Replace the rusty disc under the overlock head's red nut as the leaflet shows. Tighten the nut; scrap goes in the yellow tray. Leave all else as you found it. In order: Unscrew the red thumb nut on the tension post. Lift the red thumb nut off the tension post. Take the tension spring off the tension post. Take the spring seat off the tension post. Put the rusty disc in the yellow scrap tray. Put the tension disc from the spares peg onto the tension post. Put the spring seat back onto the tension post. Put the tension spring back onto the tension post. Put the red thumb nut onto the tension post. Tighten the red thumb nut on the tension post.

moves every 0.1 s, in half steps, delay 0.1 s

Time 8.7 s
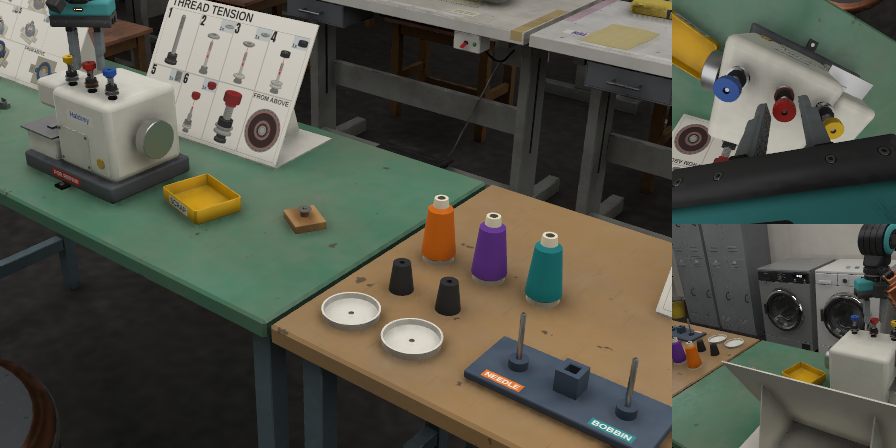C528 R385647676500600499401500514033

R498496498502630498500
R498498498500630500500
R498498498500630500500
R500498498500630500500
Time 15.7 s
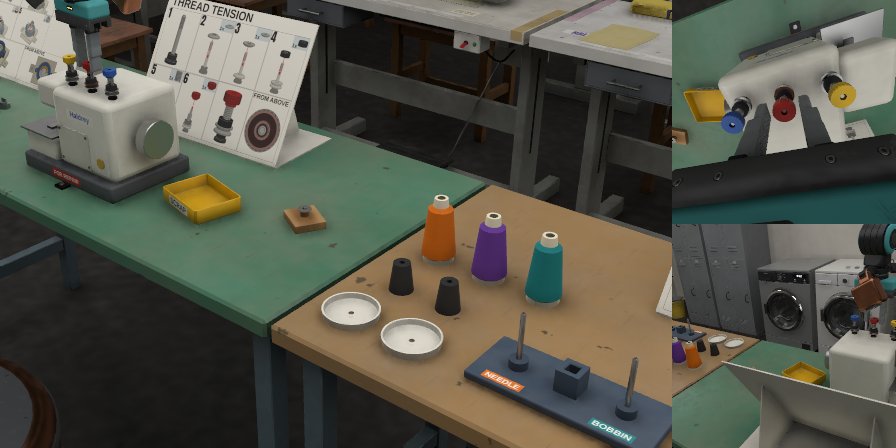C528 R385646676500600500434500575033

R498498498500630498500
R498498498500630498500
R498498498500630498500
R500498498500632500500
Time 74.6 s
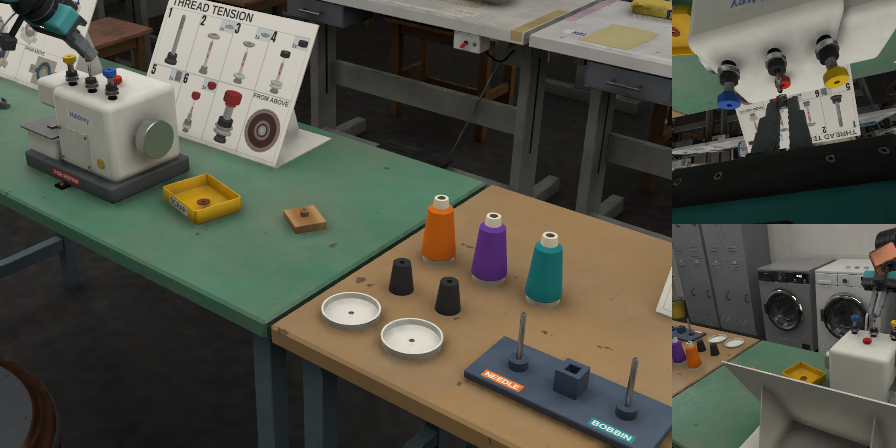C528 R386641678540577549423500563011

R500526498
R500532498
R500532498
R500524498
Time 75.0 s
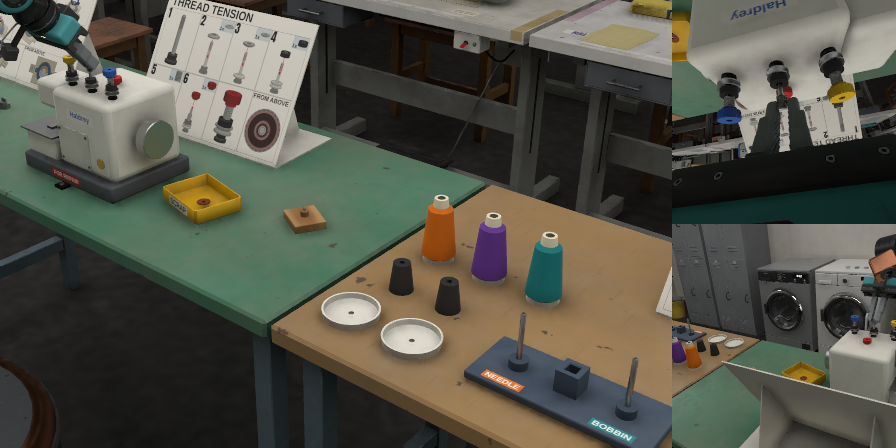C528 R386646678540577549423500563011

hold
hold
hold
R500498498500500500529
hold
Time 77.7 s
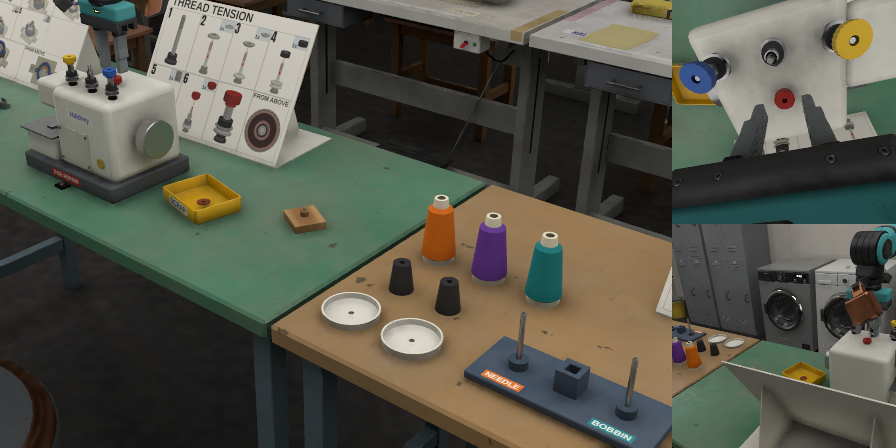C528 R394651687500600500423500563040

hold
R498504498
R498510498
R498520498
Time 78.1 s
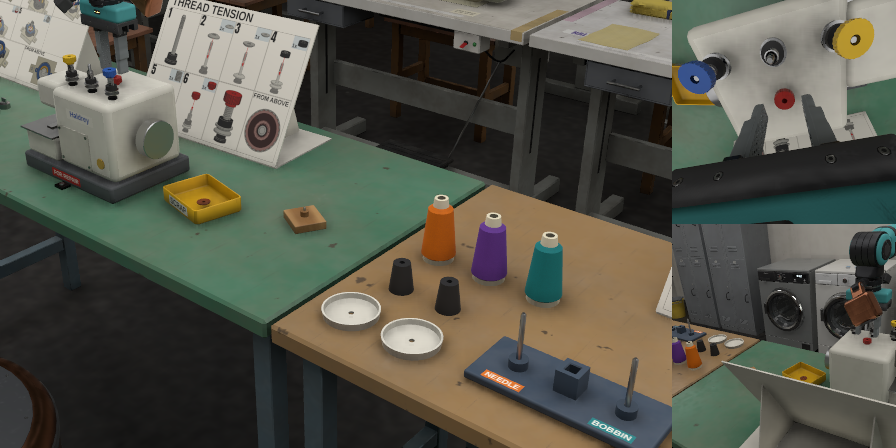C528 R394651687500600500423500563040

R496526499
R496526499
R498522498
hold
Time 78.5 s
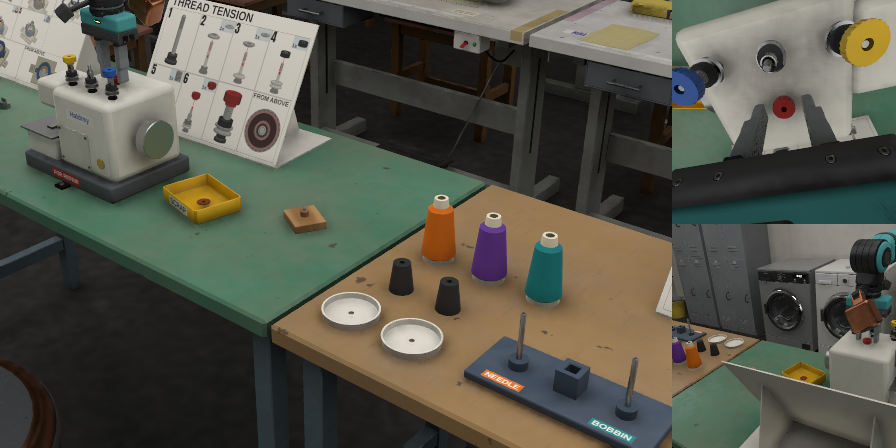C528 R394656687500600500423500563040

hold
hold
R498498498500500500460
hold
hold
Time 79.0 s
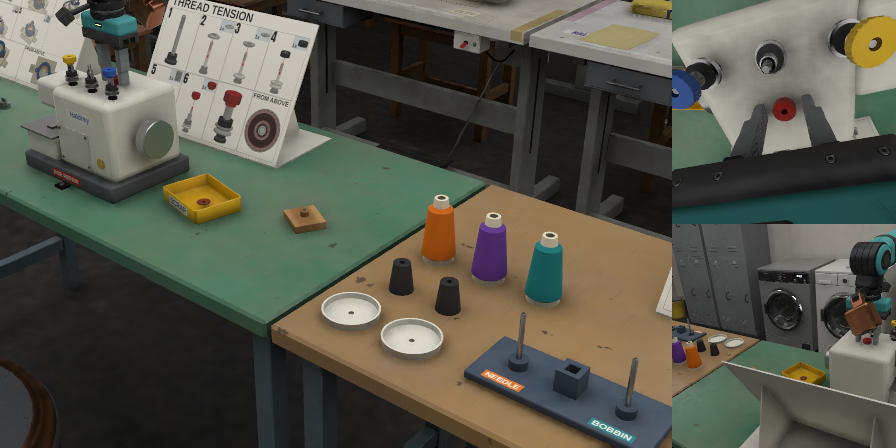C528 R394657687500600500423500563040

hold
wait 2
R498490498500494500500
R498482498500482500500
R498472498500454500500
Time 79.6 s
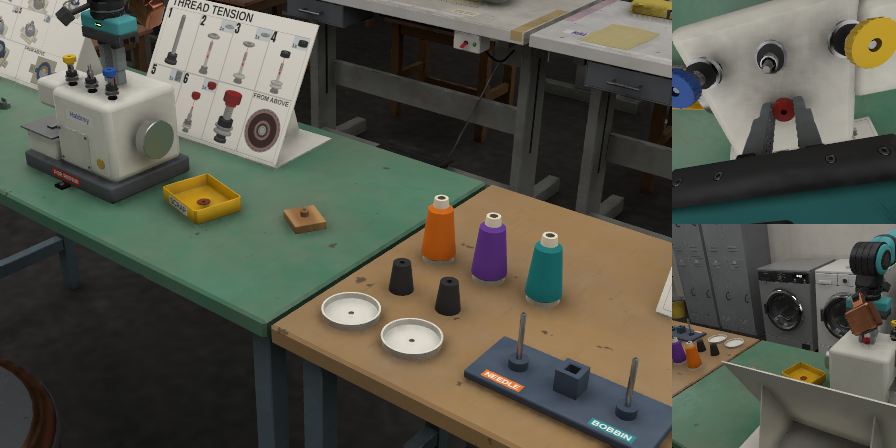C528 R394657687500600500422500563022

R498468498500426500500
R495464497500400500500
R493462493500386500500
R492460489500378500500
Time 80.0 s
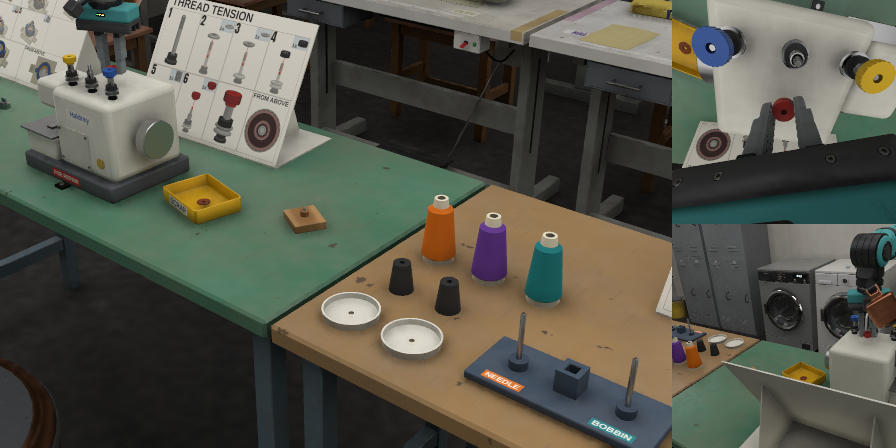C528 R394651687500600500402500519022

R490460488500376500500
R487464484498376502500
R483468483498376500500
R480472477498376500500
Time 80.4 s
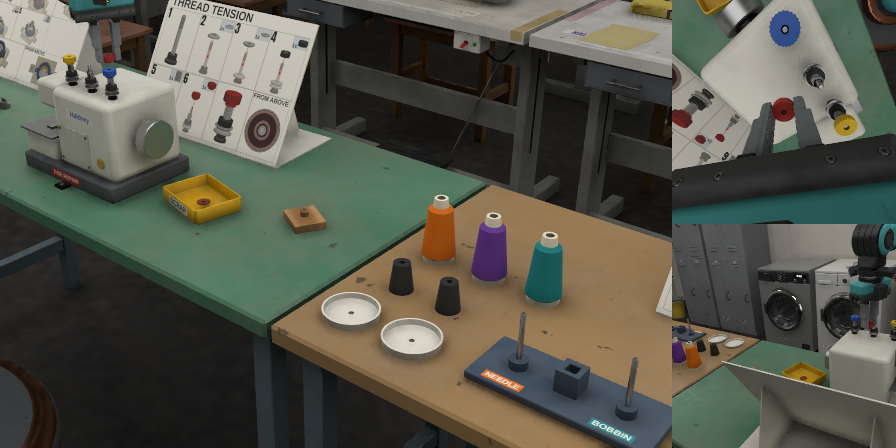C528 R392645684500600500416500446022

R477476473500376500500
R475482472500376500500
R475488472500378500500
R475492474498388500500
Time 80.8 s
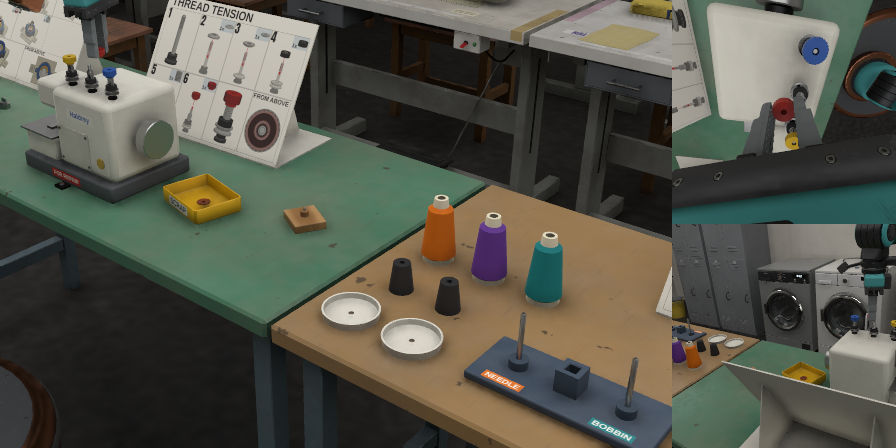C528 R388641680500600501478501402022

R478496475498402500500
R485504484498428500500
R492508491500452500500
R497508496500476500500
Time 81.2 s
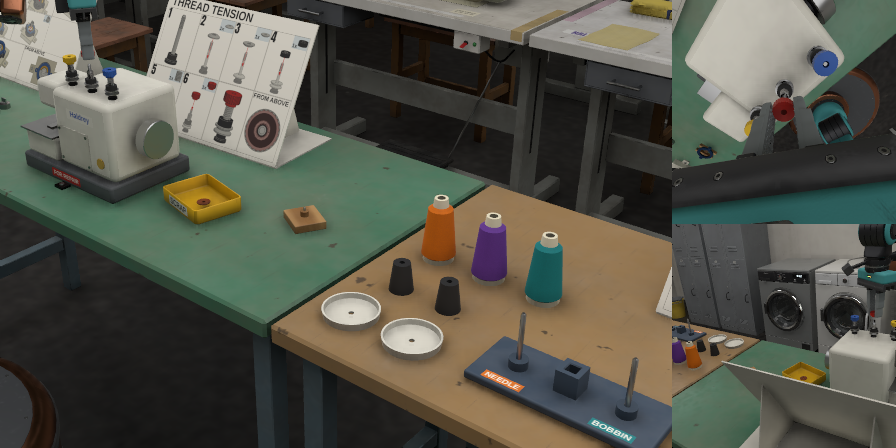C528 R385641677500600500534500406022

hold
hold
hold
R498502498
R498506498
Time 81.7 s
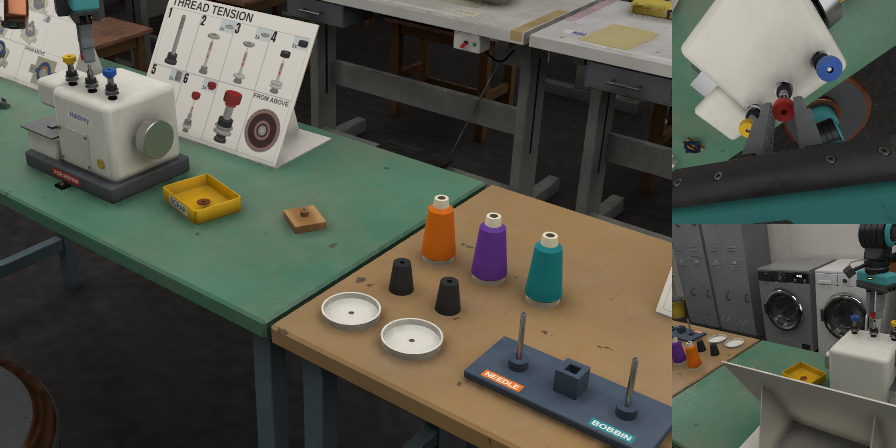C528 R385642676500600500540500409022

R498510498
R500512498
R500512498
R500510498
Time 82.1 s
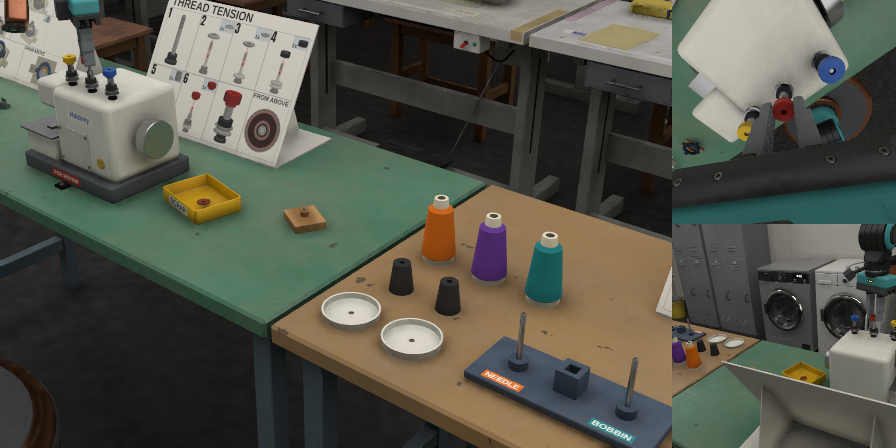C528 R385644676500600500540500408022

hold
R498502498
R498498498
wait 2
R498498498500524500500
R498498498500550500500
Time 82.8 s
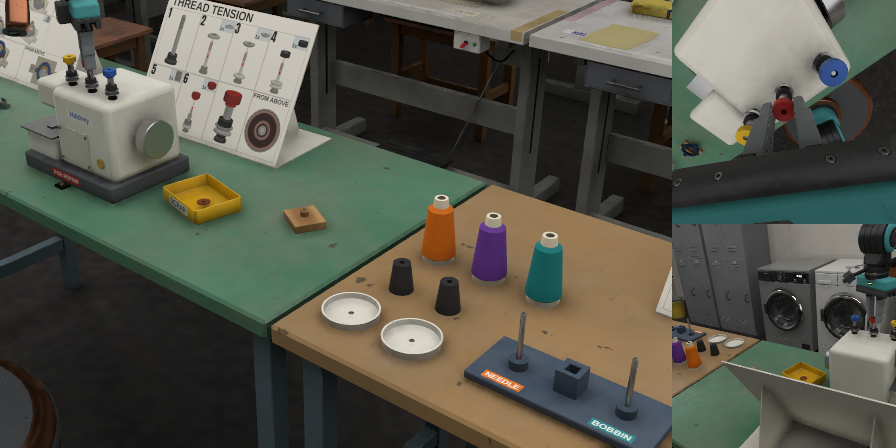C528 R385646676500600500540500408022

R498498498500586500500
R498498498500610500500
R498498498500626500500
R498498498500632500500
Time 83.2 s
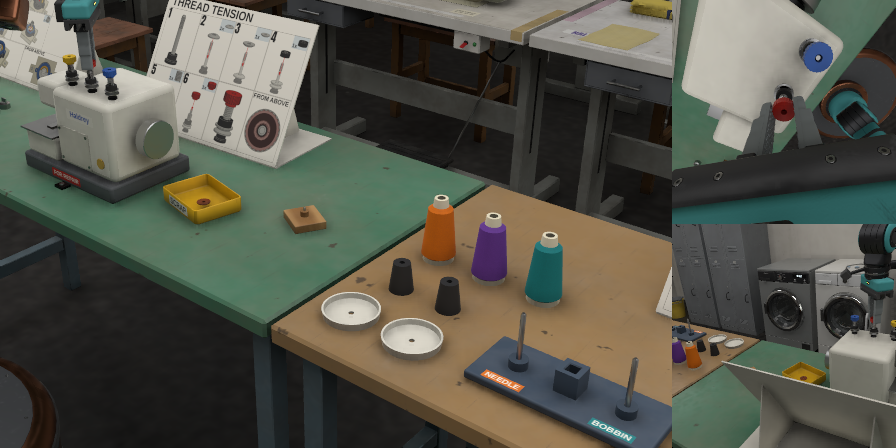C528 R385646676500600500497500400022

R498498498500632500500
R498498498500632500500
R498498498500632500500
R498498498500632500500
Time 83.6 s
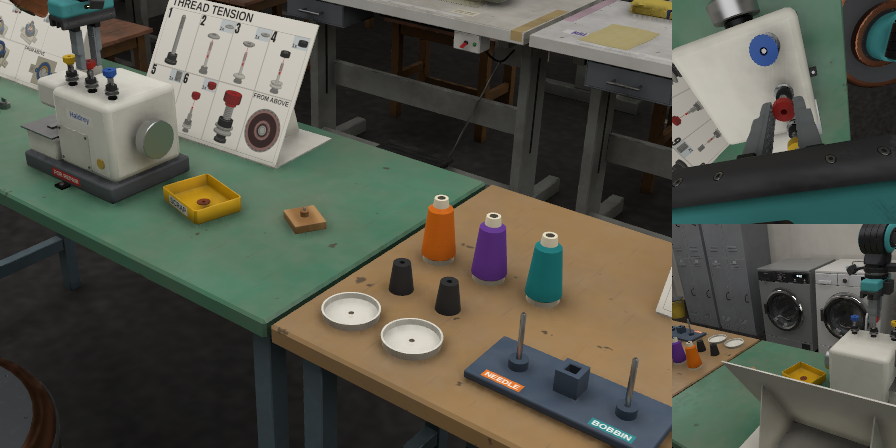C528 R385646677500600500425500434022

R498498498500632500500
R498498498500632500500
R498498498500632500500
R498498498500632500500
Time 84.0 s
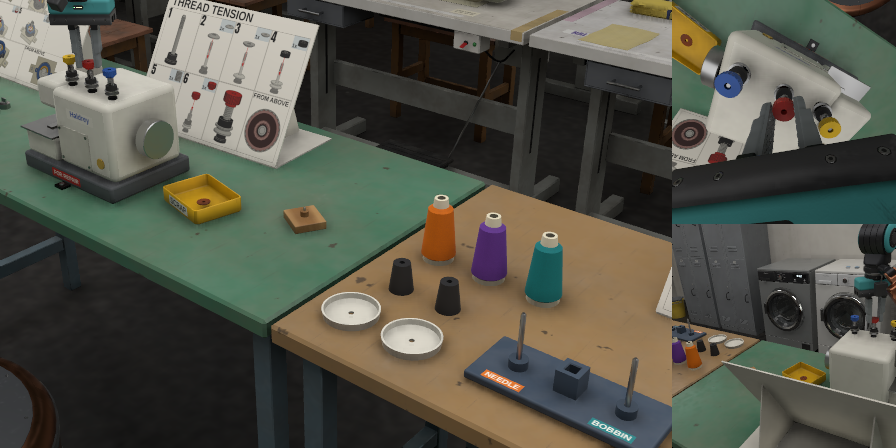C528 R385646677500600500400500510022

R498498498500632500500
R498498498500632498500
R498498498500632500500
R498498498500632500500
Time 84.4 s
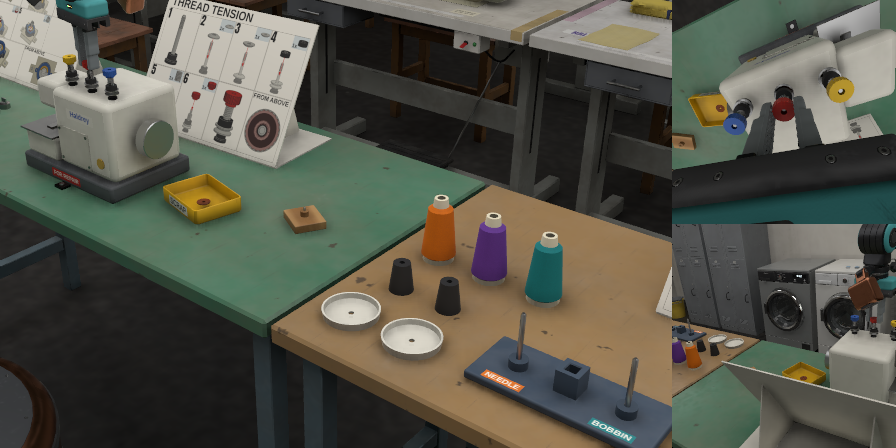C528 R385646677500600500440500580022

R498498498500634500500
R498498498500634498500
R498498498500632500500
R498498498500632500500
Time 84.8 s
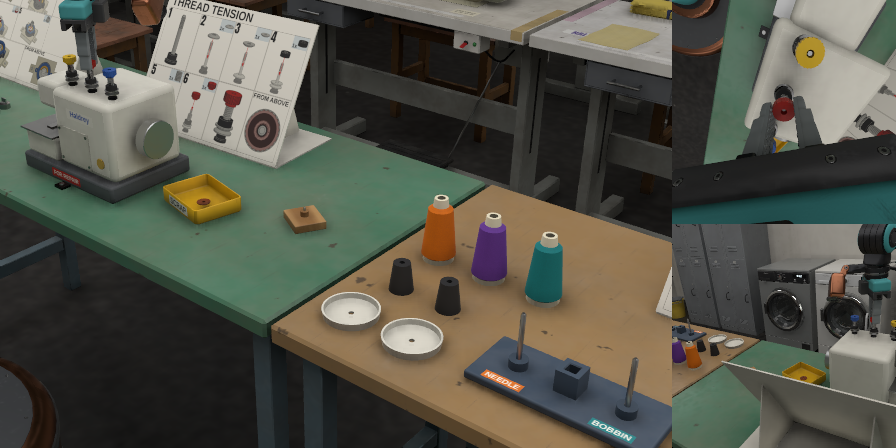C528 R385646676500600500508500600022

R498498498498632500500
R498498498498632500500
R498498498500632500500
R498498498500632500500
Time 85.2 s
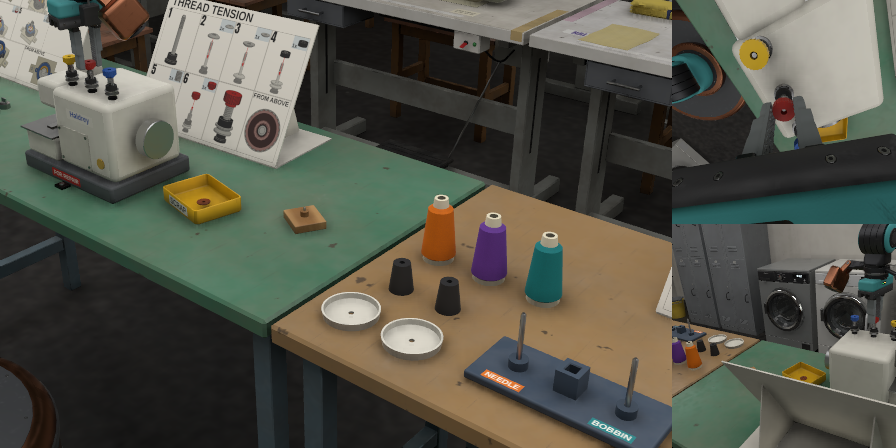C528 R385646676500600500584500554022

R498498498500632500500
R498498498500628502500
R498498498500608502500
R498498498500582502500
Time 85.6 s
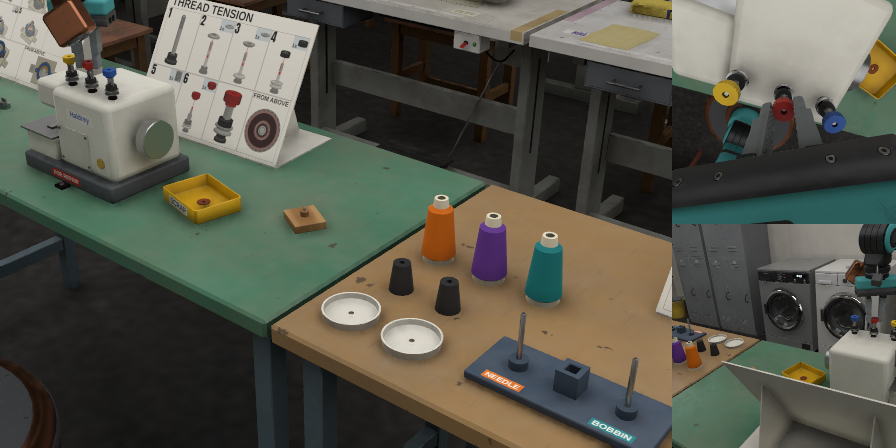C528 R385646676501600500597499476022

R498498498500548500500
hold
R498498498500506502500
hold
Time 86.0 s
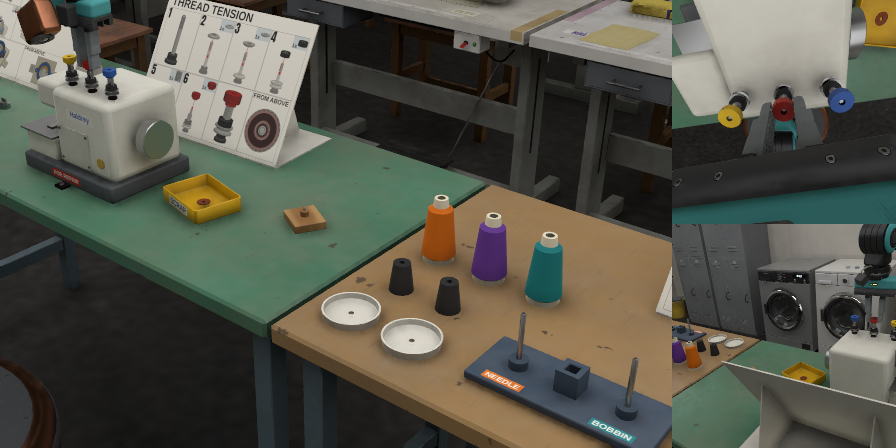C528 R385646676500600500581500441022

hold
R498498498500478500511
R498498498500452500500
R498498498500418500500
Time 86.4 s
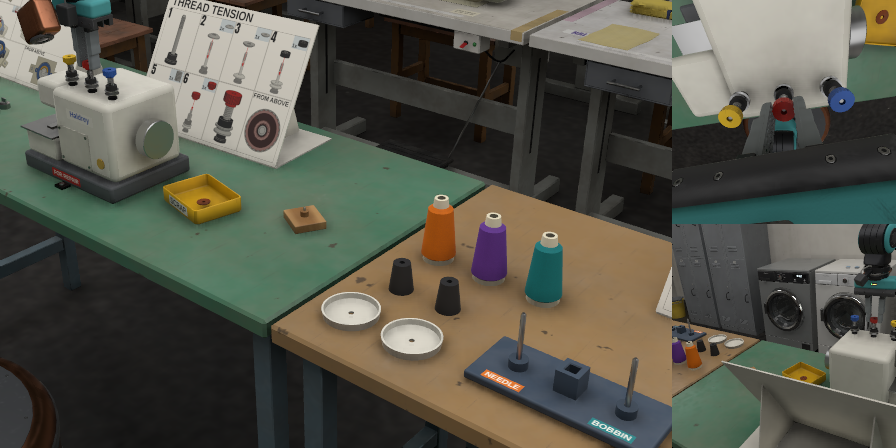C528 R385646676500600500582500443028

R498498500500394500500
R500498500500378500500
R500498498500372500500
R500498498500370500500
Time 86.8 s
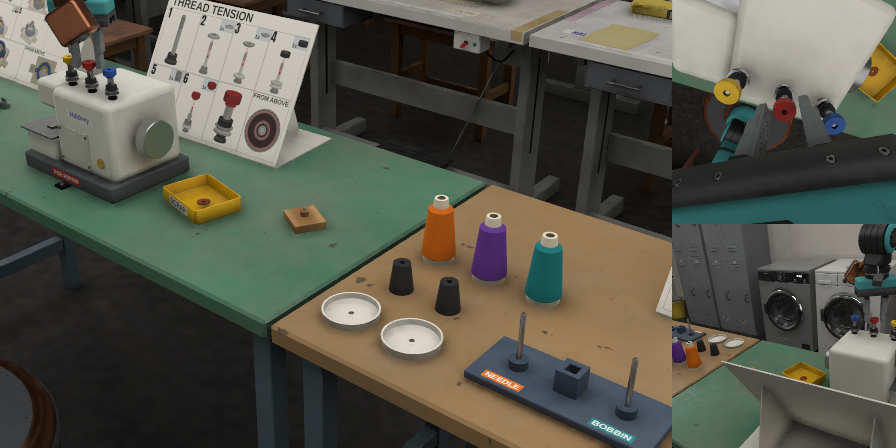C528 R385646677500600500599500488033

R498496498500370500500
R498496498502372500500
R498498498502372500500
R498498498502372500500
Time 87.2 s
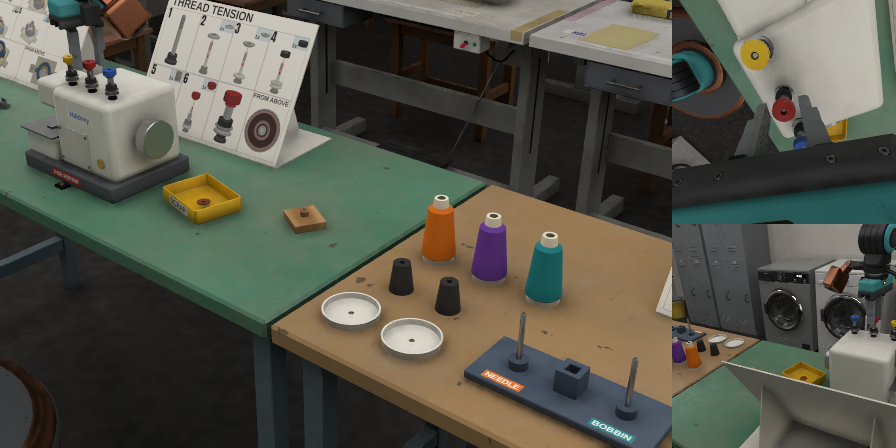C528 R385646677500600499571501571033

R498498498500372498500
R498498498500372500500
R498498498502372500500
R500498498502372500500
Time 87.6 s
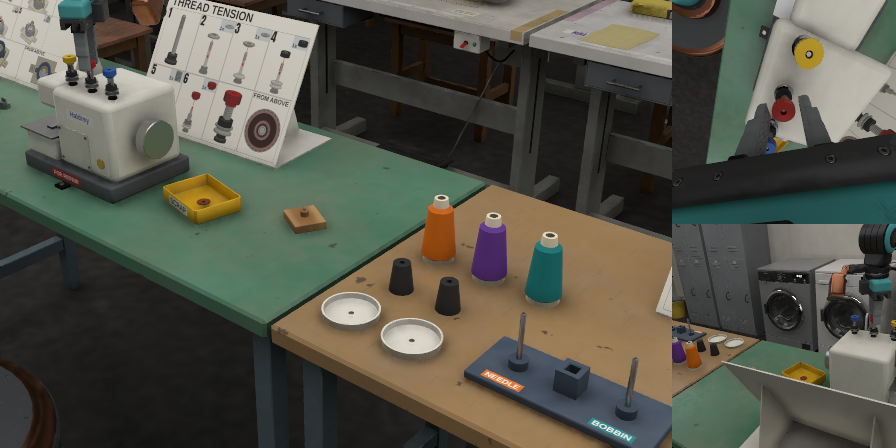C528 R385646677500600499499501600033

R500498498502372500500
R500498498500372500500
R498498498500372500500
R498498498500372500500
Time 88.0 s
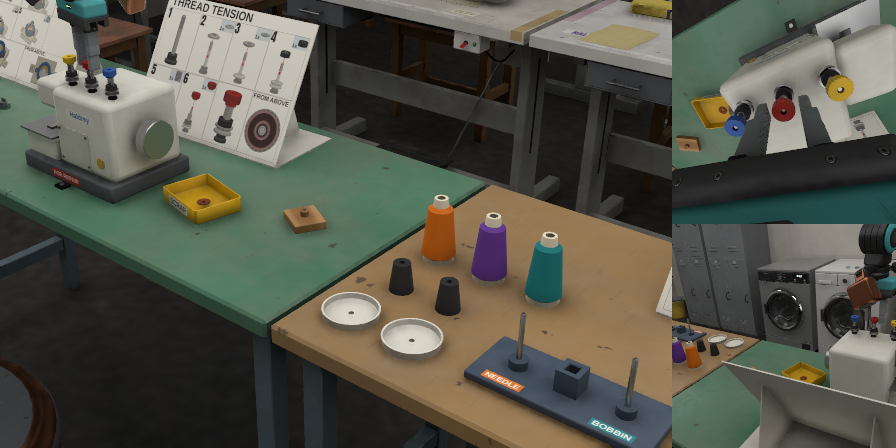C528 R385646677500600500427500569033

R498498498500372500500
R500498498500372502500
R500498498500372502500
R500498498500372502500
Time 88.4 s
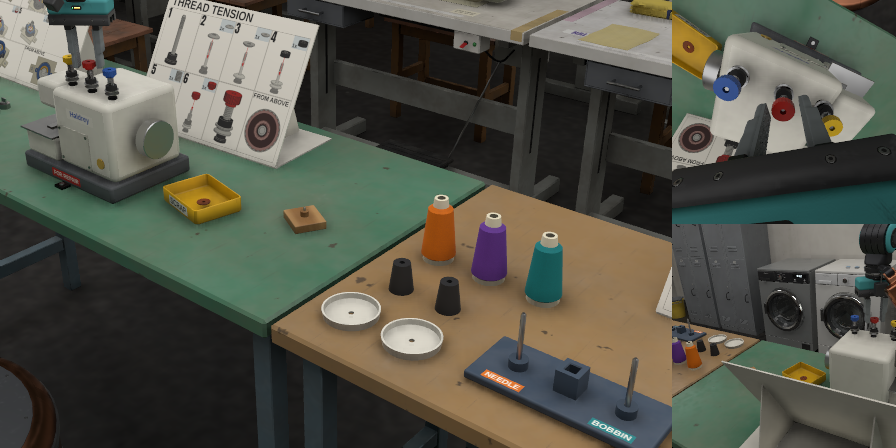C528 R385646677501600500400501506033

R498496498500372500500
R498498498500372500500
R498498498500376500500
R500498498498394500500
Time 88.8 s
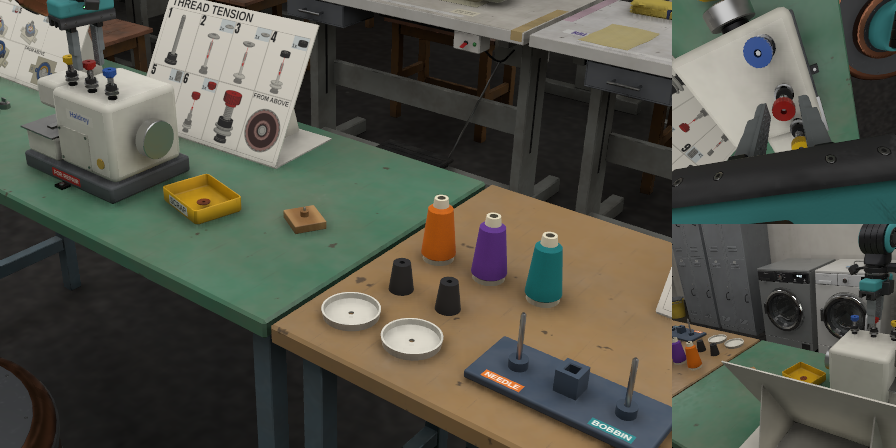C528 R385646677500600500426500433033

R500498498498422500467
R500498498500474500500
R498498498500526500500
R498498498500578500500
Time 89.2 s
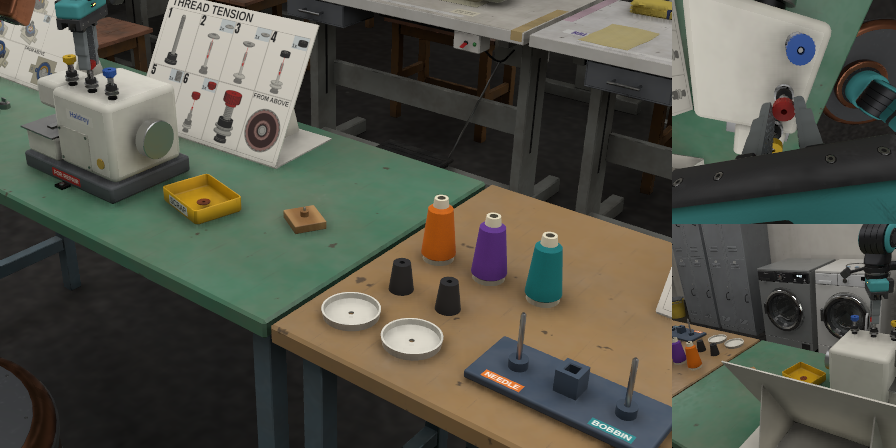C528 R385646676500600500478500402023

R498498498500608500500
R498498498500624500500
R498498498500628500500
R498498498500628500500
